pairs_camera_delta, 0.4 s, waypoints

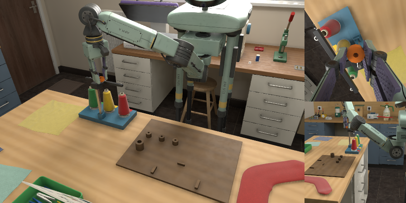R -212 -102 988, 3 85 53, -78 35 -51, 27. Base. Camera 1576, -3 -85 -53

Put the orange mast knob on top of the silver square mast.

position x=-2 y=-1 z=+2 rotation rx=+0.0 ry=-1.6 rz=-0.8 grip=-27 | base forward=+0 left=+0 turn_left=+0.0
